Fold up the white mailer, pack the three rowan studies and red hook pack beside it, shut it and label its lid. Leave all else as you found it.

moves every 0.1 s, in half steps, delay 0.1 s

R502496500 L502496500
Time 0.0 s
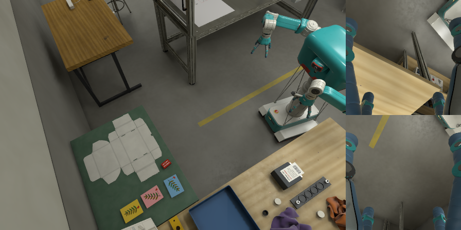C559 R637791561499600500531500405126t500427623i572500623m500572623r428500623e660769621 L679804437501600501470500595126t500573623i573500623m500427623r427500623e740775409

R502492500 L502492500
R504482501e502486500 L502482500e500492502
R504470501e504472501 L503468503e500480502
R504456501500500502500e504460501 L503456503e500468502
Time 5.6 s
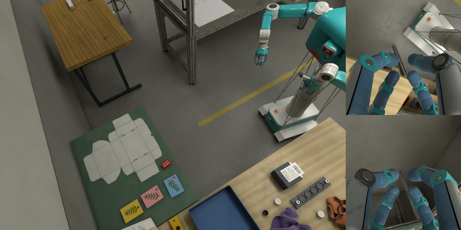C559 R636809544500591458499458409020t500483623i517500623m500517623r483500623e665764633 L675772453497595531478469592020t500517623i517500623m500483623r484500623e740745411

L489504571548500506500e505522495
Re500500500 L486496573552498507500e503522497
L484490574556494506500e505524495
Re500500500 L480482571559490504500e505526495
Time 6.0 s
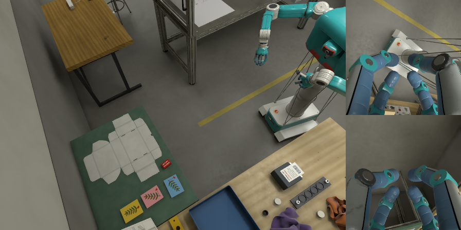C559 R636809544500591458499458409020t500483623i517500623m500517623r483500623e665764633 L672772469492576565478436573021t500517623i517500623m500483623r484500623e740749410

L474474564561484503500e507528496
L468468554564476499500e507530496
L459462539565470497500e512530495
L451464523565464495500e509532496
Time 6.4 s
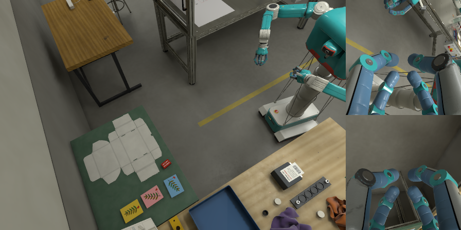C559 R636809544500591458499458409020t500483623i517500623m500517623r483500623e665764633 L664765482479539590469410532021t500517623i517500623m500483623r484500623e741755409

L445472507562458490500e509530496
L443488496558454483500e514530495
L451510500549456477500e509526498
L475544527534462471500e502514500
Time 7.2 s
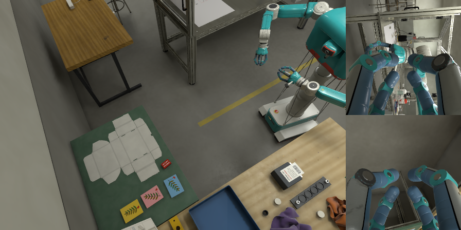C559 R636809544500591458499458409020t500483623i517500623m500517623r483500623e665764633 L649777490433511573444428459021t500517623i517500623m500483623r484500623e742761409

L431516430518436461500e490500506
L430518407521432456500e492508506
L443532396524432450500e492512506
L463544398526436445500e492512506
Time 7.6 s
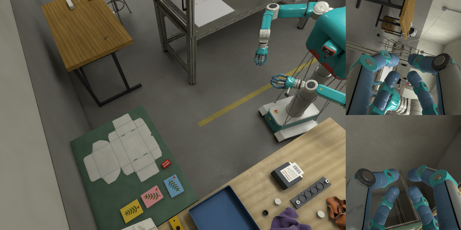C559 R636809544500591458499458409020t500483623i517500623m500517623r483500623e665764633 L634783471412529537453455424021t500517623i517500623m500483623r484500623e740762411

L485552410526442443500e492512506
L505554427526450443500e492510506
L524556444524456442500e492510506
L539554460523464442500e492508506
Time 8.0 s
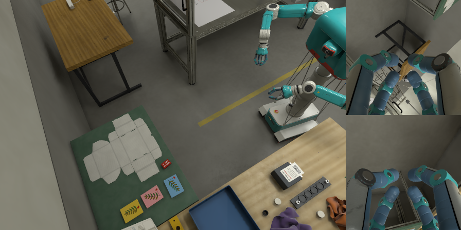C559 R636809544500591458499458409020t500483623i517500623m500517623r483500623e665764633 L634797454422562513475489404021t500517623i517500623m500483623r484500623e738764412

L547548475523470442500e492508506
L555540487524476444500e492508506
L559532496523482446500e494512507
L559522504523486450500e494510507
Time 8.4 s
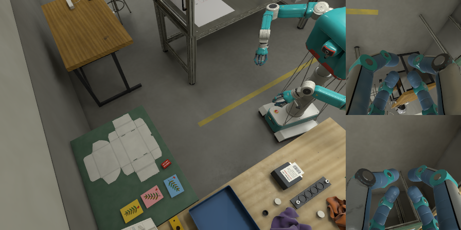C559 R636809544500591458499458409020t500483623i517500623m500517623r483500623e665764633 L646807450452587515494514401021t500517623i517500623m500483623r484500623e737766413

L555516509521488456500e495506505
L551510510520492460500e495508505
L546504513519494464500
L538502513518494469500
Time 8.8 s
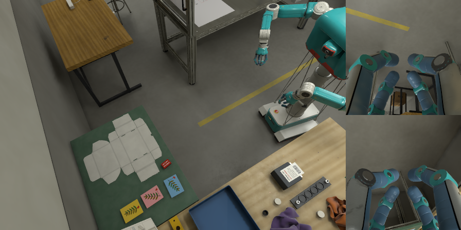C559 R636809544500591458499458409020t500483623i517500623m500517623r483500623e665764633 L658810453479594527507529405021t500517623i517500623m500483623r484500623e736768414

R502496500 L530498511514496477500
L525498508513498482500
L519496505510498486500
L514496503506500491500
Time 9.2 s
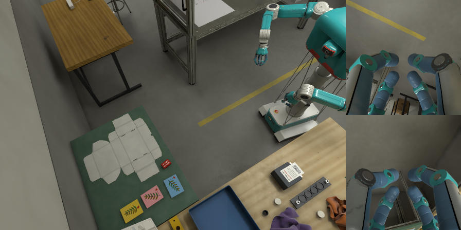C559 R636809544500591458499458409020t500483623i517500623m500517623r483500623e665764633 L663810455492593536515537408021t500517623i517500623m500483623r484500623e736768415

L505496503503500497500
hold
hold
hold
B502500499
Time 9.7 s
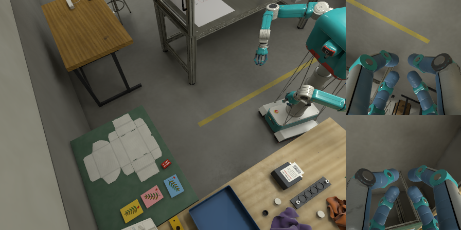C559 R636809544500591458499458409020t500483623i517500623m500517623r483500623e665764633 L664810455494593537515538409021t500517623i517500623m500483623r484500623e736769415

B507500498
B514500494
B522500490
B530499487
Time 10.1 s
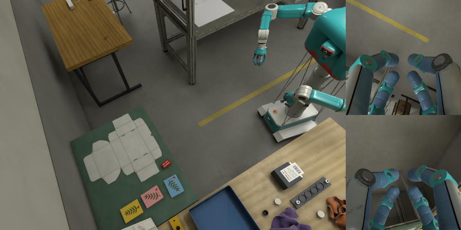C559 R631809544499591458498458409020t500483623i517500623m500517623r483500623e660764632 L657810454494593537514537408021t500517623i517500623m500483623r484500623e728769413

B537499485
B543498486
B550497485
B555497485
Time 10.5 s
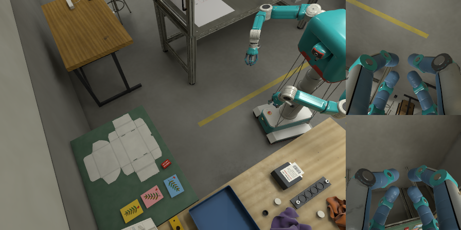C559 R613809546497591458493458410020t500483623i517500623m500517623r483500623e648764633 L635810455496593537509537408021t500517623i517500623m500483623r484500623e703769410

B560496486
B564496485
B567495486
B569495488
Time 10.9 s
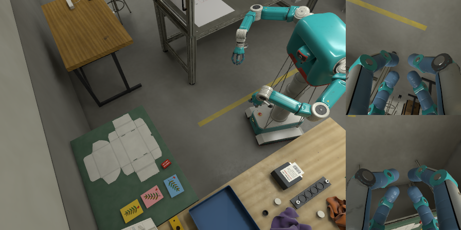C559 R587809551493591459485458410020t500483623i517500623m500517623r483500623e629764635 L601810459500593537501537407021t500517623i517500623m500483623r484500623e665769408

B571495491
B571495493
B571495493
L504496501 B571495494
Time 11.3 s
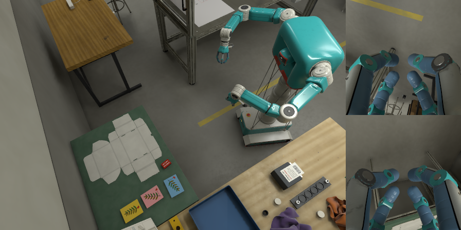C559 R559809557490591459478458412020t500483623i517500623m500517623r483500623e607764637 L565810464503593537493537408021t500517623i517500623m500483623r484500623e625769408

B569495495
B566494496
B561494498
B557494503
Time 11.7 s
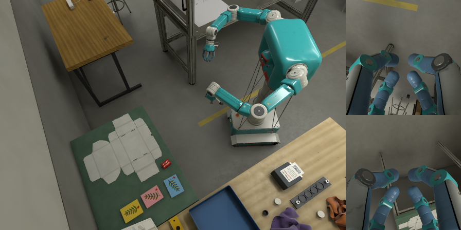C559 R533809565487591460471458414020t500483623i517500623m500517623r483500623e588764641 L532810471506593537486537408021t500517623i517500623m500483623r484500623e588769411

B552494505
B547494506
B540494509
B534494512
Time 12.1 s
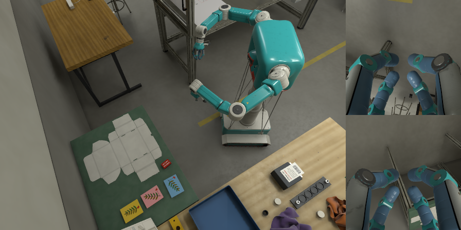C559 R516809571485591461467458415020t500483623i517500623m500517623r483500623e574764644 L510810478507593537482537409021t500517623i517500623m500483623r484500623e563769414

B526494515
B518494517
B511494517
B509494516
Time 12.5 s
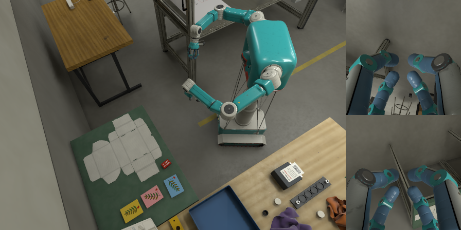C559 R508809570485591461468458415020t500483623i517500623m500517623r483500623e566764644 L503810477507593537483537409021t500517623i517500623m500483623r484500623e557769414

B516495517
B527496525
R492502500 L494502501 B537497538
R495500497 L497500497 B547499553
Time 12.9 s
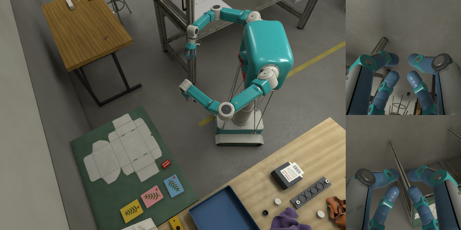C559 R497809569486591460469458415020t500483623i517500623m500517623r483500623e553764643 L494810475506593537484537409021t500517623i517500623m500483623r484500623e549769413

B555501562
B561504562
B565506561
L500500498 B567507557
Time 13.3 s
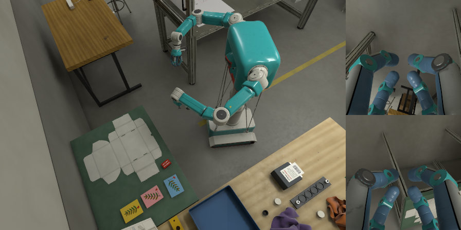C559 R467809548493591459483458411020t500483623i517500623m500517623r483500623e510764631 L479810455500593537499537407021t500517623i517500623m500483623r484500623e542769403

B566509547
B562510536
L500496502 B555511523
B547512509
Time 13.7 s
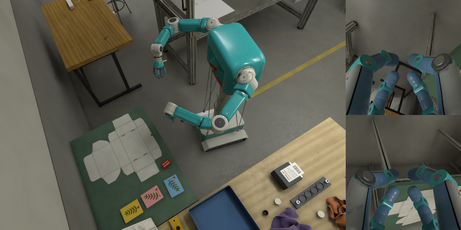C559 R438809521500591458499458409020t500483623i517500623m500517623r483500623e467764610 L466810432494593537515538409021t500517623i517500623m500483623r484500623e538769392

R505496505 L503494505 B537513501
B525513494
B512514486
hold
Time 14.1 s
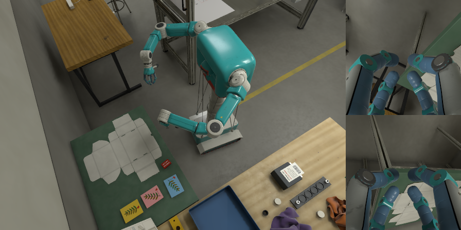C559 R426810512502591458503458409020t500483623i517500623m500517623r483500623e452764603 L457811424493593537519538409021t500517623i517500623m500483623r484500623e531769387

hold
hold
hold
hold
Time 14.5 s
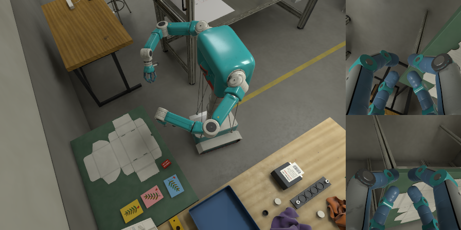C559 R427809516500591458500458409020t500483623i517500623m500517623r483500623e454764605 L455810427493593537516538409021t500517623i517500623m500483623r484500623e527769387

hold
hold
hold
hold
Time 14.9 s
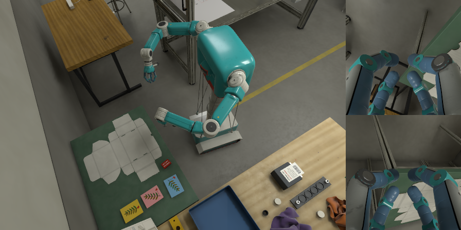C559 R427809516500591458500458409020t500483623i517500623m500517623r483500623e455764605 L455810427493593537516537409021t500517623i517500623m500483623r484500623e528769387

B500500500
B500500506
B498500521
B498500539
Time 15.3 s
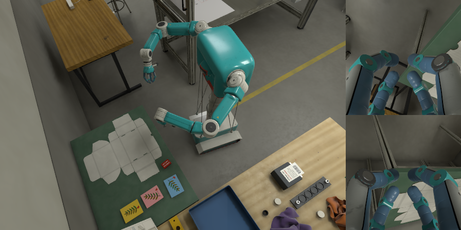C559 R426810513501591458502458409020t500483623i517500623m500517623r483500623e452764603 L457810425493593537518537409021t500517623i517500623m500483623r484500623e530769387

R506494499 L507496498 B499501549
R501498496 B499503547
L498500500 B499505538
B500506520
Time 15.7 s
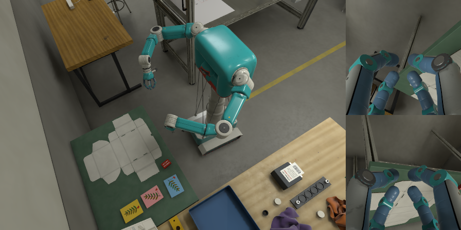C559 R428810496507591459514458410020t500483623i517500623m500517623r483500623e441764589 L470811413488593536530538412021t500517623i517500623m500483623r484500623e547769385

R503496505 B506508506
R501496504 L501496504 B518508502
L497500497 B533508496
B544507488
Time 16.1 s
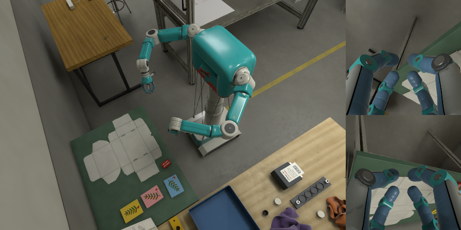C559 R423809486509591459519458411020t500483623i517500623m500517623r483500623e431764579 L469810405485593535535538414021t500517623i517500623m500483623r484500623e547769381

R494502501 B551506488
B553505488
B549505488
B541505488
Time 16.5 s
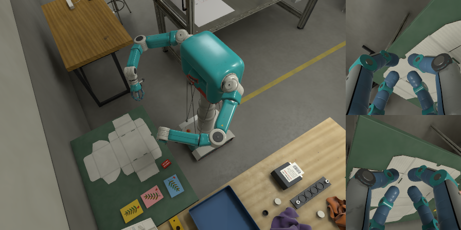C559 R403809472510591459521458412020t500483623i517500623m500517623r483500623e410764565 L452810392485593534537538415021t500517623i517500623m500483623r484500623e531769370

B528505486
B513505481
hold
hold
